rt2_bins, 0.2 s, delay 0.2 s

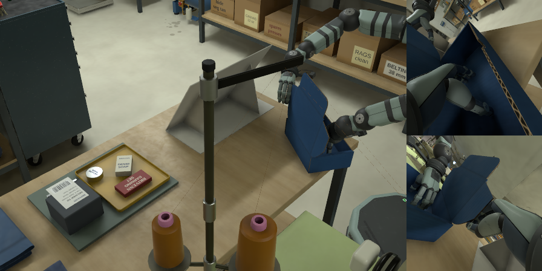R 616 -143 936, 27 57 -78, 40 67 63, 0, tips 13 37 102, 17 45 104, 4 47 104, -11 49 102. L 538 32 833, 2 -1 -100, -28 96 -2, 79, tips 10 6 104, 18 -83 105, 3 -87 104, -11 -84 102. Base. Camera 1115 1117 1808, -12 -78 -61, -99 16 -1

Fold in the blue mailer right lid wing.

0 120 139 128 141 120 123 232 128 128 128 128 129 128 128 128 128 128 128 128 128 128 128 128 128 128 53 128 128 128 128 128 128 128 128 128 128 128 128 128 128 128
